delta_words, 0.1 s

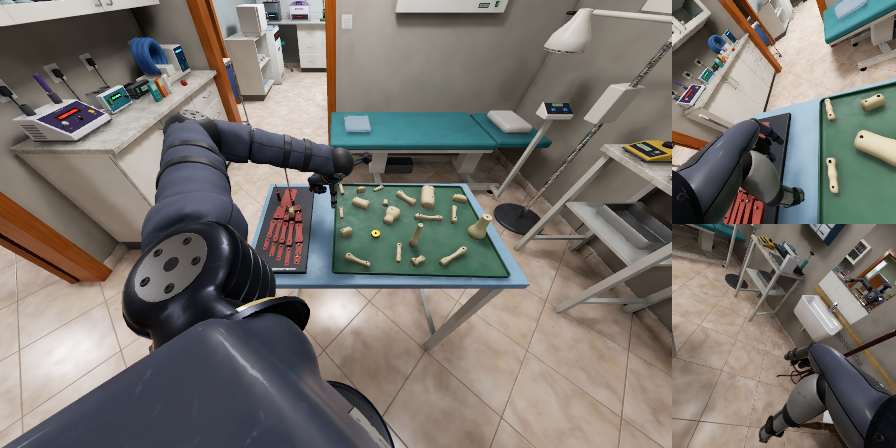R 570 306 -248, 0 100 0, 87 0 49, 96, tips 15 -12 123, 21 106 124, 4 106 125, -13 107 122, -28 104 102. L -32 508 589, 0 100 0, 52 0 -86, 48, tips 15 -3 125, 15 -90 125, 6 -43 74, -10 -40 66, -21 -39 59. Base. Head 51 48. Camera 591, 0 74 67, 100 0 0

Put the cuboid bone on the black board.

R right 0 tipaway 0 L right 53 down 2 away 18 ccw 12 close 1t500500500i500500500m500500499r500500500l500500500 B500500500 E500500
